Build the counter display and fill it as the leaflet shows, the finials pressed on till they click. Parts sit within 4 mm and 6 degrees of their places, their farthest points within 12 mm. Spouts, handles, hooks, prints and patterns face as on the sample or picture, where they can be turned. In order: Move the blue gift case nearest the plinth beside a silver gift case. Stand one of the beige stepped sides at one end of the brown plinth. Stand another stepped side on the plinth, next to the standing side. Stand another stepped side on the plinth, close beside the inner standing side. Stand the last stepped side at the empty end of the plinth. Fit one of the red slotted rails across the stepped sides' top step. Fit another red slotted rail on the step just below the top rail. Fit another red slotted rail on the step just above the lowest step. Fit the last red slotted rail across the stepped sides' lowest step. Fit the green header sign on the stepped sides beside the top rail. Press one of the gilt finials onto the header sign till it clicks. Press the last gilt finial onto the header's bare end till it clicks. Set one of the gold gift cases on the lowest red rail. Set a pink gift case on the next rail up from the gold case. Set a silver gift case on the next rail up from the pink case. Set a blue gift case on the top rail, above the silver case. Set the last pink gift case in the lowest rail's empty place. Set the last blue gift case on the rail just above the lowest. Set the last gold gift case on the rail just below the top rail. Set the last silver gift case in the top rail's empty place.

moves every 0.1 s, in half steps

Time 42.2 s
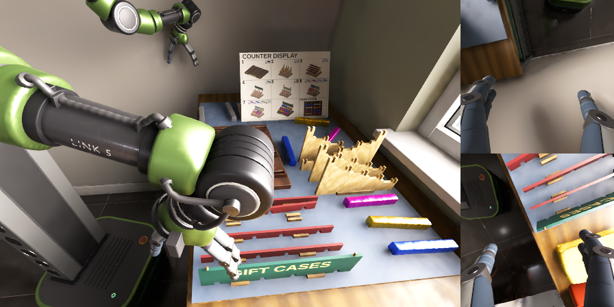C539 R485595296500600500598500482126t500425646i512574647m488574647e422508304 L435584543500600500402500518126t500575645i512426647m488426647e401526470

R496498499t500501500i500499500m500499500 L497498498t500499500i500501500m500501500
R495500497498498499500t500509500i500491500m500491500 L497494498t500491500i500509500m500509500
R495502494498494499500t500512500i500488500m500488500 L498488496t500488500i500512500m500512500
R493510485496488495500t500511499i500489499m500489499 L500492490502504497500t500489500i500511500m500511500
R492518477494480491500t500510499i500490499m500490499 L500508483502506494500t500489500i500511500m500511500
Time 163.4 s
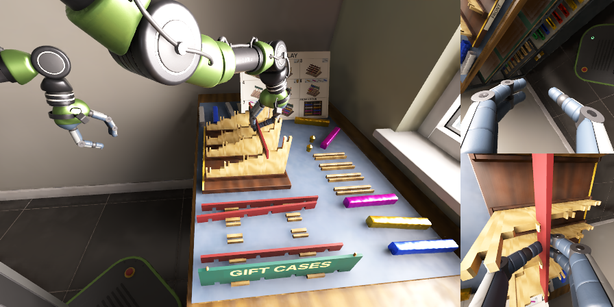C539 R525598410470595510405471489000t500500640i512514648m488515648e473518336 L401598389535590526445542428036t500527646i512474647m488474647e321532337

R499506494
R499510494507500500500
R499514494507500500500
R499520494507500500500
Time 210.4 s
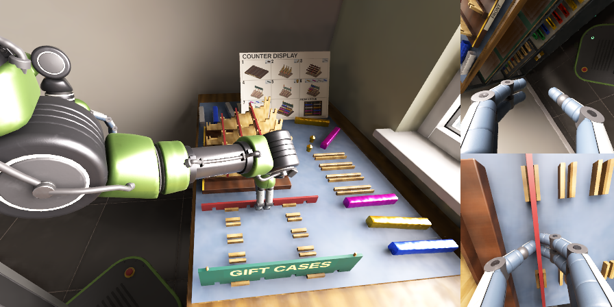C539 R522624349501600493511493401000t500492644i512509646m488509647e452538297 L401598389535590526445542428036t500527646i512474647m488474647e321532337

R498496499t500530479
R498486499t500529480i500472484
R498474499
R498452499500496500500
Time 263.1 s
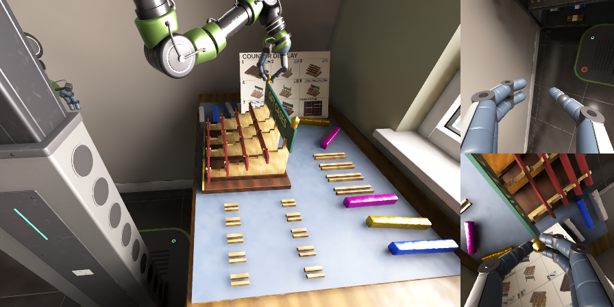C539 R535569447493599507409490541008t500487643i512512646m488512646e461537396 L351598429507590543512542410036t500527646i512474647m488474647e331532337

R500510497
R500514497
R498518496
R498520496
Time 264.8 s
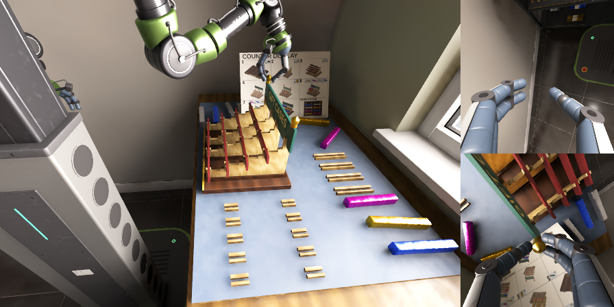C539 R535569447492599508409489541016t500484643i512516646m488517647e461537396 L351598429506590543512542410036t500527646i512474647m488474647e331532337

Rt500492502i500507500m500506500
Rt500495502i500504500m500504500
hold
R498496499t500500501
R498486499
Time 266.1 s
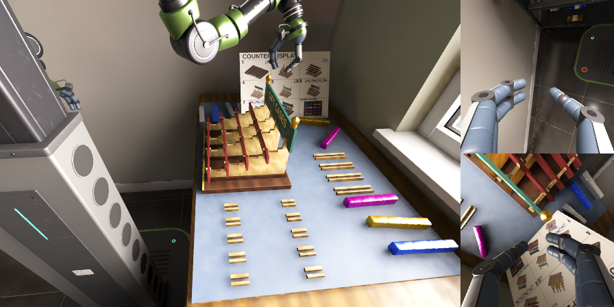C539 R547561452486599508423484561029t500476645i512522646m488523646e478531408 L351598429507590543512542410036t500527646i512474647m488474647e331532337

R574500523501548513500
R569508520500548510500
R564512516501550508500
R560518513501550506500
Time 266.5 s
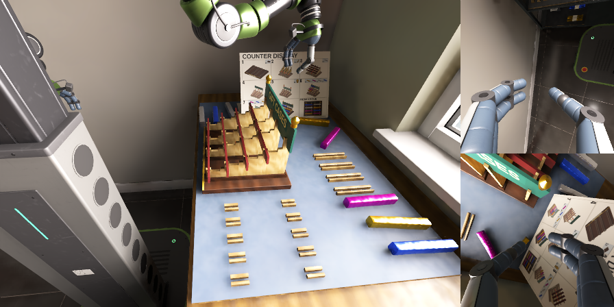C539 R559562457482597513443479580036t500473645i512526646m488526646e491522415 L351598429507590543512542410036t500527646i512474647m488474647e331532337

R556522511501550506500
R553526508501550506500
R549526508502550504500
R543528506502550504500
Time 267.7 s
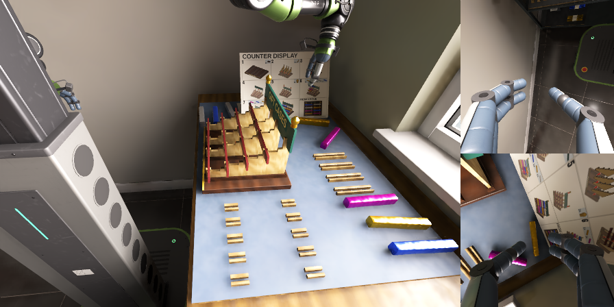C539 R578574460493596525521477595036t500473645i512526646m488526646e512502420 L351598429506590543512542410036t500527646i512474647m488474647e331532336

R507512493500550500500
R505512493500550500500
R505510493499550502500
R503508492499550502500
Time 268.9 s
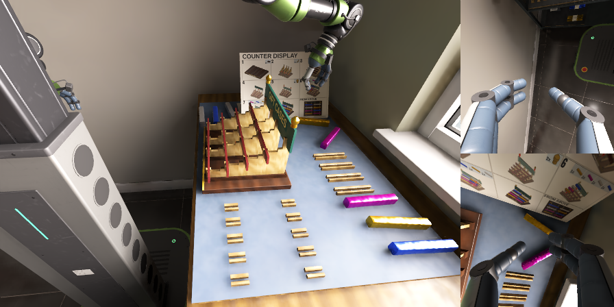C539 R581580458511597520588481544036t500473645i512526646m488526646e516499417 L351598429506590543512542410036t500527646i512474647m488474647e331532337

R501500496499550504500
R500500497499550504500
R500500497499550504500
R501502498499550504500
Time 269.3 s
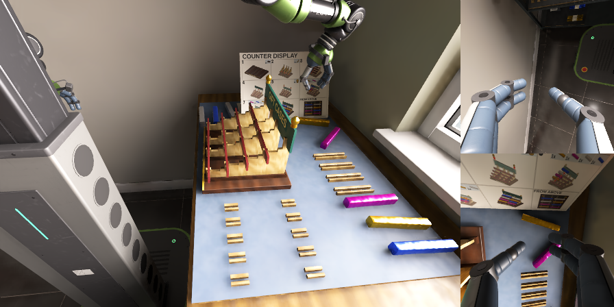C539 R582580458514598516597483518036t500473645i512526646m488526646e516500416 L351598429506590543512542410036t500527646i512474647m488474647e331532337

R501502498501550506500
R503502500501550506500
R503502500503550507500
R503502500503550507500
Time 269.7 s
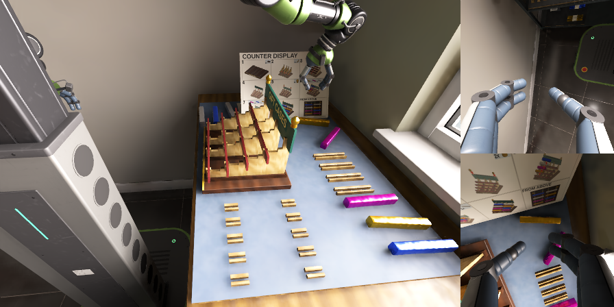C539 R583581458515598512599486494036t500473645i512526646m488526646e516501415 L351598429506590543512542410036t500527646i512474647m488474647e331532337

R503504500503550507500
R504504501504550505500
R506504502504550505500
R506504502505550506500
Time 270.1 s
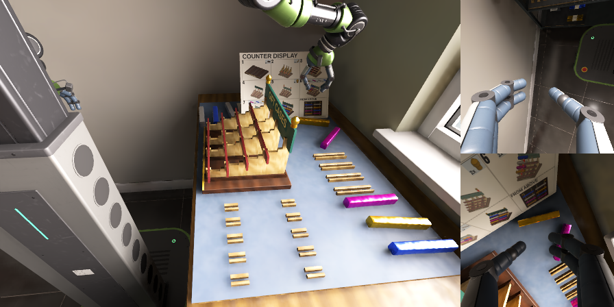C539 R584582458514599509592490463036t500473645i512526646m488526646e516502413 L351598429506590543512542410036t500527646i512474647m488474647e331532337

R508504503505550506500
R508506503507550507500
R508506503507550507500
R508506503508548506500
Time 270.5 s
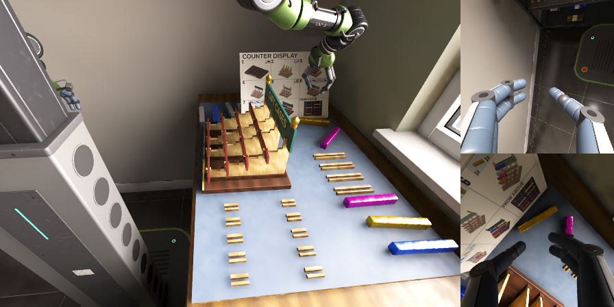C539 R585583459512599508578495438036t500473645i512526646m488526646e515503412 L351598429506590543512542410036t500527646i512474647m488474647e331532337

R507506505507548505500
R508504506508548503500
R508506506509550504500
R508506506510550503500
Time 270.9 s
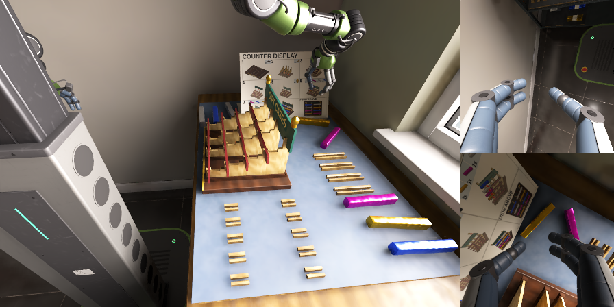C539 R587585460512599509559500419036t500473645i512526646m488526646e513506410 L351598429506590543512542410036t500527646i512474647m488474647e331532337

R509506504510550503500
R508506506510550503500
R510506507510550503500
R510508507512548501500
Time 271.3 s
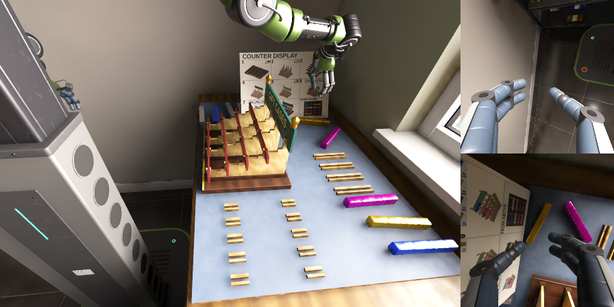C539 R589586462513599511534506406036t500473645i512526646m488526646e509511408 L351598429506590543512542410036t500527646i512474647m488474647e331532337

R510506507512548501500
R510506507513548499500
R510506507511548498500
R510506507511546498500
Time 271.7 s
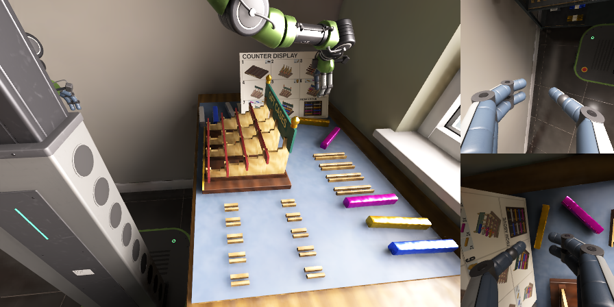C539 R591587463515598513507512401036t500473645i512526646m488526646e505515407 L351598429506590543512542410036t500527646i512474647m488474647e331532337

R507506507510542497500
R507504505508534496500
R503502502505524496500
hold
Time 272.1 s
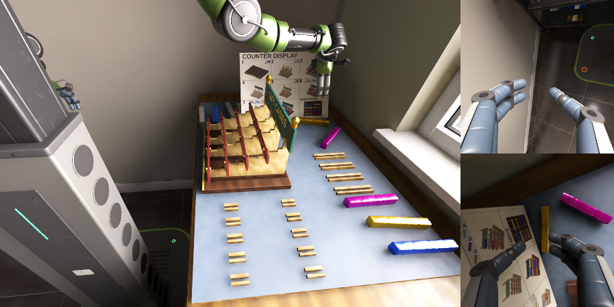C539 R592588464519597514488516402036t500473645i512526646m488526646e501518406 L351598429506590543512542410036t500527646i512474647m488474647e331532337

R500498500
hold
hold
hold
R498500499 L498504499
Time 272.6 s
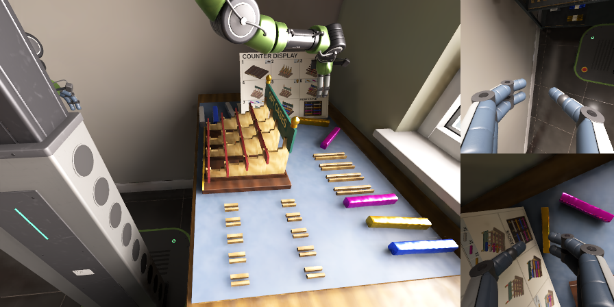C539 R592589465520597514485517403036t500473645i512526646m488526646e501519406 L351598429506590543512542410036t500527646i512474647m488474647e331532337

R497512498e500514500 L498516499e500516500
R497530498e500532500 L498532499e500532500
R498550496e503546500 L497552498e500548500
R500560497e504550501 L497562498e500554500
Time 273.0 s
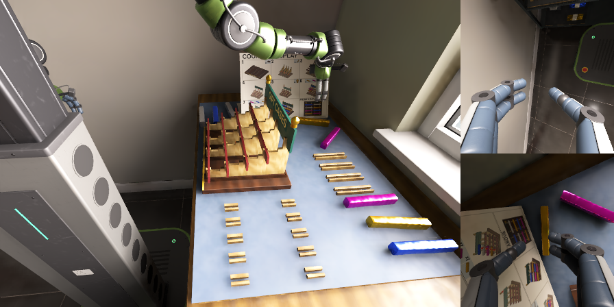C539 R592594465520597514485517403036t500473645i512526646m488526646e501522406 L351604429507590543512542410036t500527646i512474647m488474647e331536337

R500562497e504552501 L498564499e500556500
R498558499e503554500 L498560499e499556502
R498554499e502556501 L498556499e499556502
R498552499e500556500 L498554499e500556500
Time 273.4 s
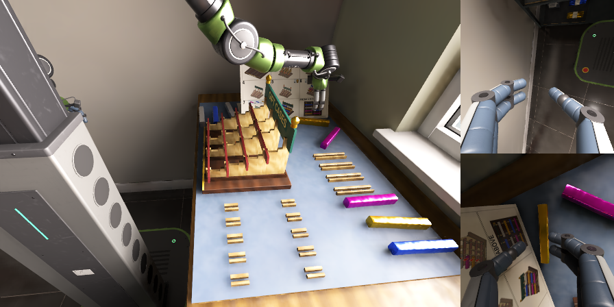C539 R592604465520597514485517403036t500473645i512526646m488526646e501531406 L351614429506590543512542410036t500527646i512474647m488474647e331545337

R498550499e500556500 L498552499e498556499
R498540499e498558499 L500544497e498556499
R497526498e498544499 Le498540499
hold
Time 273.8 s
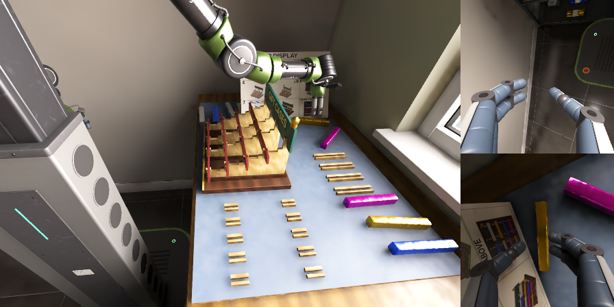C539 R592611465520597514485517403036t500473645i512526646m488526646e501540406 L351620429506590543512542410036t500527646i512474647m488474647e331554337

hold
hold
hold
R498506496
R498514496
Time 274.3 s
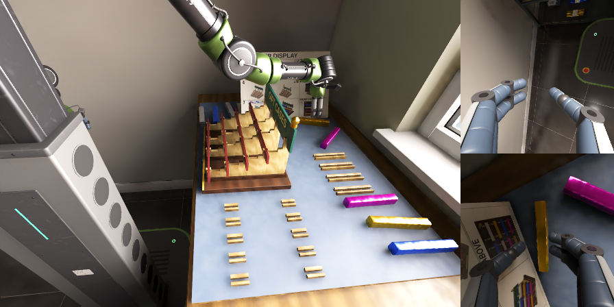C539 R592612464520597514485517403036t500473645i512526646m488526646e501541406 L351620429506590543512542410036t500527646i512474647m488474647e331555337

R498526496
R498536496
R496542495
R498542496
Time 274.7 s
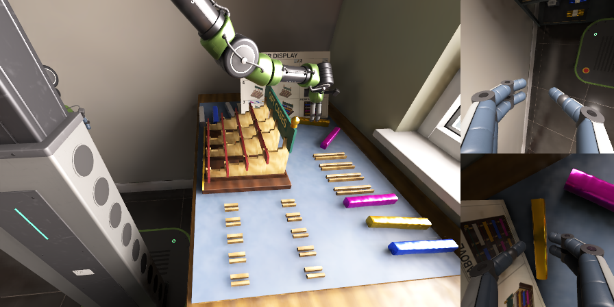C539 R592618464520597514485517403036t500473645i512526646m488526646e502540407 L351620429506590543512542410036t500527646i512474647m488474647e331555337

R495536497
R497528498
hold
hold
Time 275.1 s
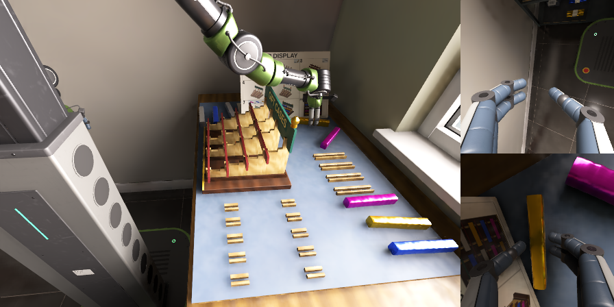C539 R592622464520597514485517403036t500473645i512526646m488526646e505538408 L351620429506590543512542410036t500527646i512474647m488474647e331555337

hold
Rt500504500i500497500m500496500
Rt500505500i500496500m500495500
Rt500505500i500496500
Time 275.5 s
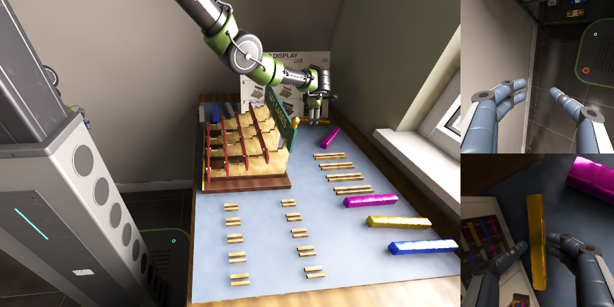C539 R592622464520597514485517403030t500476645i512524646m488523646e505538408 L351620429506590543512542410036t500527646i512474647m488474647e331555337

Rt500505500i500496500m500495500
Rt500505500i500496500m500495500
Rt500505500i500496500m500495500
Rt500499500i500496500m500501500
Rt500503499i500499500m500498499
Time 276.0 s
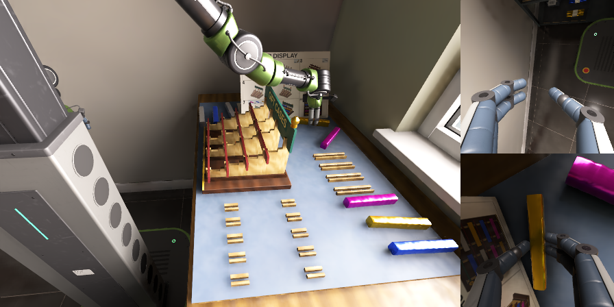C539 R592622464520597514485517403022t500480646i512519647m488519647e505538408 L351620429506590543512542410036t500527646i512474647m488474647e331555337

Rt500507497i500497499m500495498
Rt500512496i500494498m500492498
Ri500492497m500491497
hold
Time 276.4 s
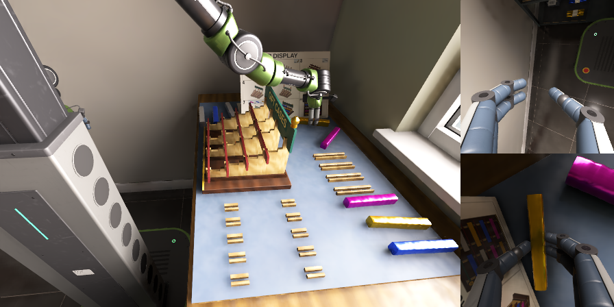C539 R592622464520597514485517403019t500483645i512519646m488519646e505538408 L351620429506590543512542410036t500527646i512474647m488474647e331555337

Rm500491497
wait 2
R498494499 L497496498
R498482499e502482501 L497484498e500484500
R498464499e502464501 L498466499e500466500
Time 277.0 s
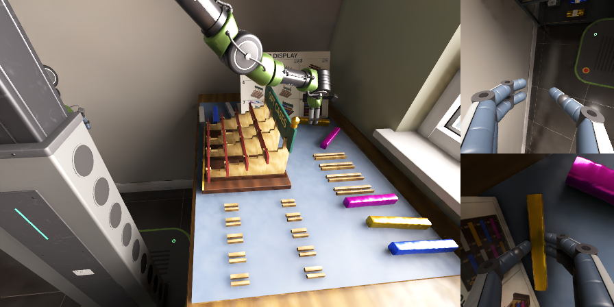C539 R592622464520597514485517403019t500483645i512519646m488519646e505538408 L351620429506590543512542410036t500527646i512474647m488474647e331554336

R498444499e500452500 L498448499e499450502
R497430498e495450497 L498436499e500446500
R497430498e495450497 L498434499e500444500
R497438498e498446499 L497440498e500444500
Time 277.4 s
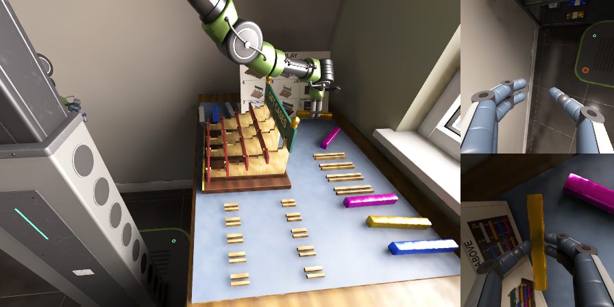C539 R592612464520597514485517403019t500483645i512519646m488519646e504530407 L351610430506590543512542410036t500527646i512474647m488474647e331546336

R498440499502502501500e503444500 L497444498e500444500
R500444497e503442500 L498446499e500444500
R500444497e504442501 L498448499e499444502
R498454496500500500500e508436503 L498458499e499444502
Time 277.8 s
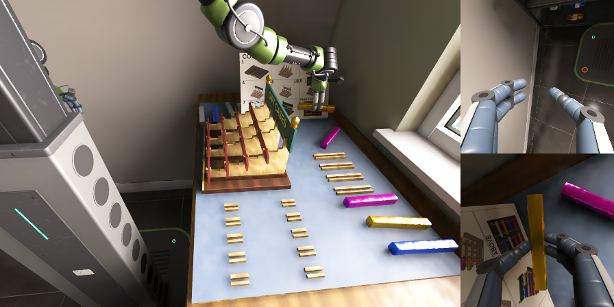C539 R592603464520597514484518403019t500483645i512519646m488519646e504521407 L351601430506590543512542410036t500527646i512474647m488474647e331537336

R497470498e509452504 L498472496e499460502
hold
L498496499
R498496499 L498498499
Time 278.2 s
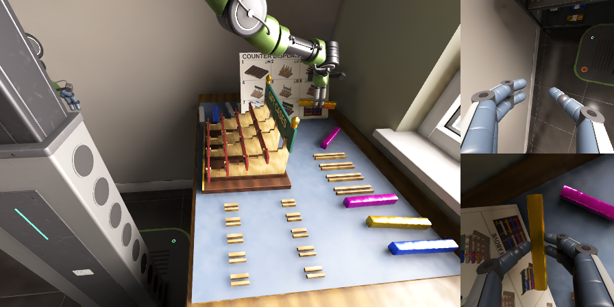C539 R592600464520597514484517403019t500483645i512519646m488519646e505515408 L351598429506590543512542410036t500527646i512474647m488474647e331532337

hold
hold
R493490495501498498500
R488480489500494497500
R477464481498490496500
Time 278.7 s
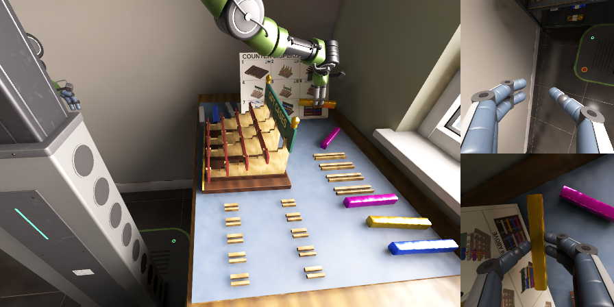C539 R591599463520597514486517403019t500483645i512519646m488519646e503517407 L351598429506590543512542410036t500527646i512474647m488474647e331532337

R466446471495484494500
R450426460494478491500
R439410452493474490500
R429400445494470488500
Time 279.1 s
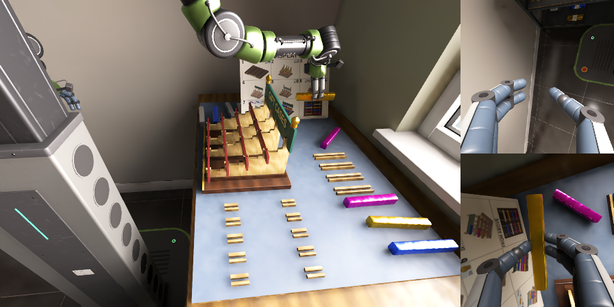C539 R584587457524596514499515401019t500483645i512519646m488519646e492526401 L351598429506590543512542410036t500527646i512474647m488474647e331532337

R422396440492466487500
R419398438493464485500t500508498i500491497
R415402437493462485500
R410406436493460485500
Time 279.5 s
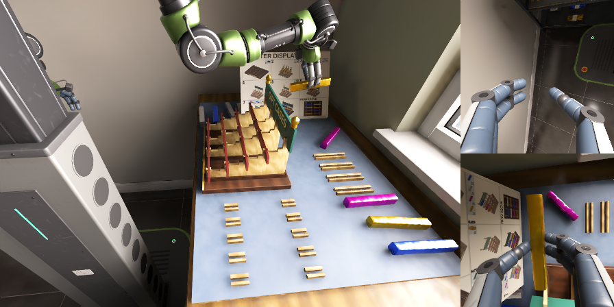C539 R571571447529594516519510402019t500482645i512519646m488519646e479533394 L351598429506590543512542410036t500527646i512474647m488474647e331532337

R404412434492460484500
R398422433493458483500
R393434433493456483500
R388452433491456481500
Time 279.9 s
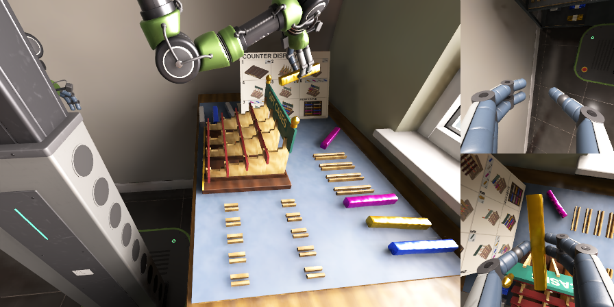C539 R555559437534592519542503409019t500482645i512519646m488518646e467537389 L351598429506590543512542410036t500527646i512474647m488474647e331532337

R383468436491456481500
R379490439491456481500
R377508445491454481500
R377528452491454481500
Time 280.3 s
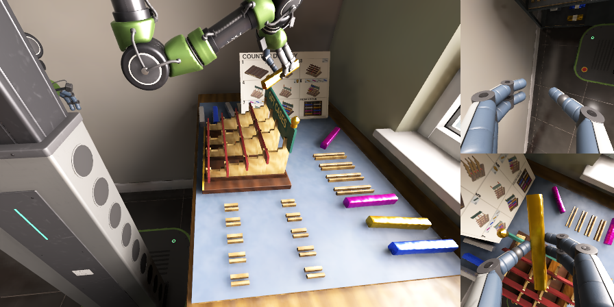C539 R537557427539589524563493422019t500482645i512519646m488518646e450539384 L351598429506590543512542410036t500527646i512474647m488474647e331532337

R377546459490456483500
R380566471489458485500
R385578479488458486500
R391590491486458488500
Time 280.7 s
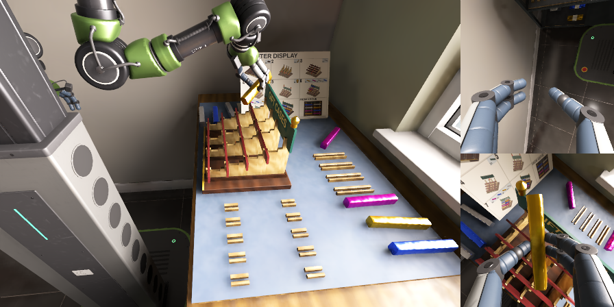C539 R518568422541587528578482440019t500482645i512519646m488518646e429538380 L351598429506590543512542410036t500527646i512474647m488474647e331532337

R396596497485458490500
R401598505486458492500
R405596509483458496500
R413586512483456500500
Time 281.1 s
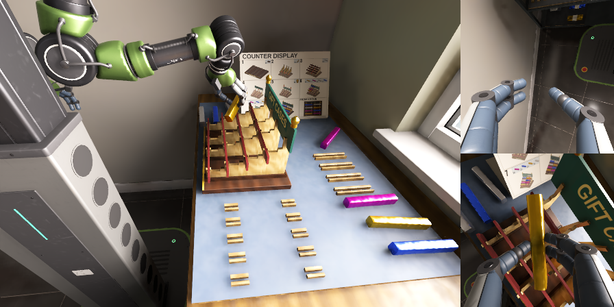C539 R501584423538587530589474462019t500482645i512519646m488518646e415533374 L351598429507590543512542410036t500527646i512474647m488474647e331532337

R420574512479456505500
R429558511479456509500
R437548509477458511500
R444538509478460514500
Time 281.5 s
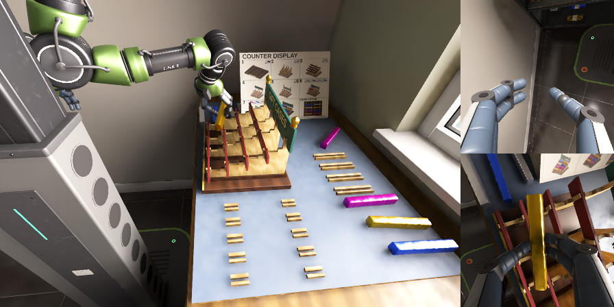C539 R491593424529592528595475484019t500482645i512519646m488518646e415532367 L351598429507590543512542410036t500527646i512474647m488474647e331532337

R449532510478462514500
R457530509479468512500
R464532506482474512500
R478534504487482508500
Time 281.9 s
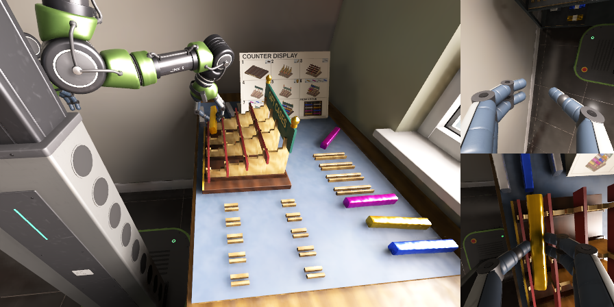C539 R483598426518596521598481506019t500482645i512519646m488518646e421534364 L351598429507590543512542410036t500527646i512474647m488474647e331532337

R489532502
R496522499
hold
hold
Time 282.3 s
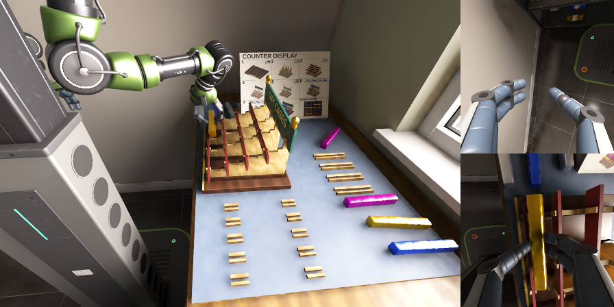C539 R481603426515597519598483511019t500482645i512519646m488518646e423534365 L351598429507590543512542410036t500527646i512474647m488474647e331532337

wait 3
R500500500
hold
hold
R501502498501500498500
R502504497504498498500
R502508494505498496500
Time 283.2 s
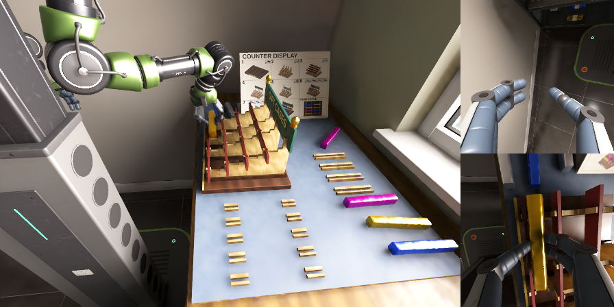C539 R482603426516597520598482511019t500482645i512519646m488518646e422534365 L351598429507590543512542410036t500527646i512474647m488474647e331532337

R502512494
R501514496
R501514498
R500514500
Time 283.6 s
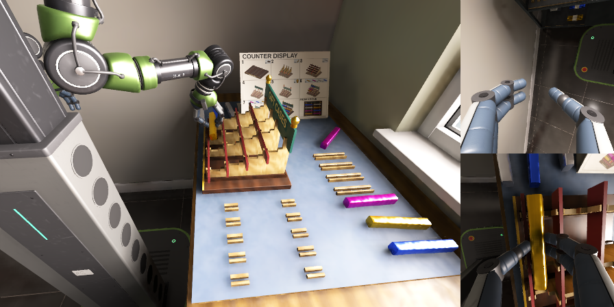C539 R482605425517596522598481511019t500482645i512519646m488518646e421534365 L351598429507590543512542410036t500527646i512474647m488474647e331532337

R500514500
R500514500
R500514500
R500512500
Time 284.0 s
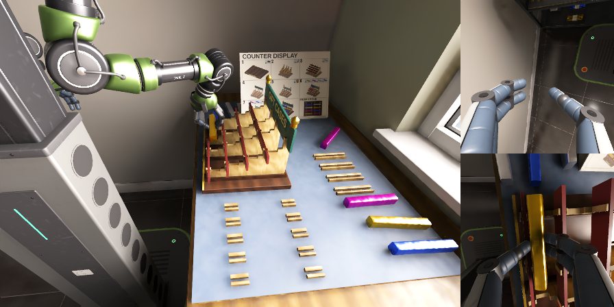C539 R482607425516596521598481511019t500483645i512519646m488518646e422534365 L351598429507590543512542410036t500527646i512474647m488474647e331532337

R500500500
R501498498
hold
hold
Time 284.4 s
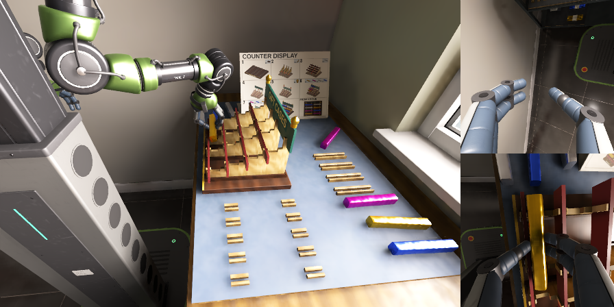C539 R482607425516596521598481511019t500482645i512519646m488518646e422534365 L351598429507590543512542410036t500527646i512474647m488474647e331532337

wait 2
Rt500507497i500492497m500493498
Rt500503499i500497499m500497499
R500500500t500499500i500501500m500501500
Rt500498500i500502500m500502500
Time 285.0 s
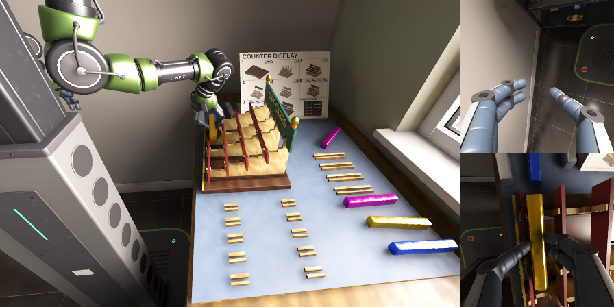C539 R482607425517596521598481511021t500481645i512520646m488520646e422534365 L351598429507590543512542410036t500527646i512474647m488474647e331532337

Rt500497500i500503500m500503500
hold
Rm500501500
R500492497502498501500
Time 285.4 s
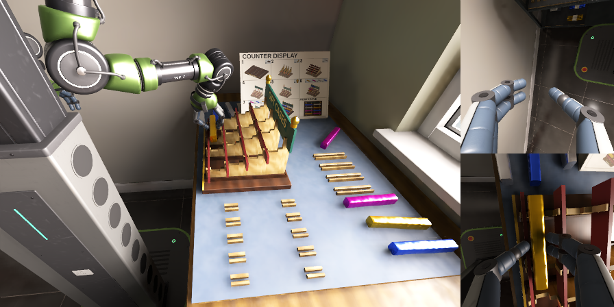C539 R482607425517596522598481511026t500479645i512522646m488522646e422534365 L351598429507590543512542410036t500527646i512474647m488474647e331532337

R497480493m500499500
R503468492501496498500
R511462488501492496500i500499500
R531462488501484488500t500498500
